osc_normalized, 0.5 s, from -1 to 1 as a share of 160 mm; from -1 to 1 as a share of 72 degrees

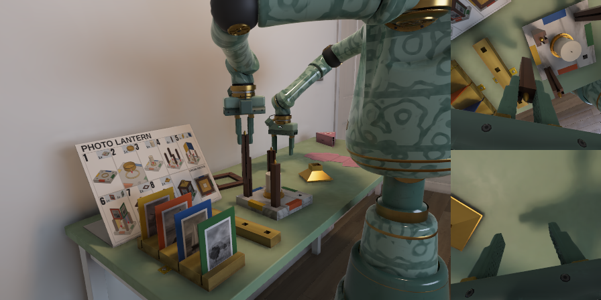R 400 -326 86, 0 1 -100, 97 -23 0, 62. L 413 103 223, 0 0 -100, -88 -48 0, 19. Base. Camera 128 904 394, 39 -89 -23, -92 -39 -5

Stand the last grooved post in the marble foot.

[0.000, 0.000, 0.000, 0.000, 0.000, 0.000, -0.13, -0.537, -0.408, 0.172, -0.004, -0.003, -0.481, 1.00, 0.000, 0.000, 0.000]
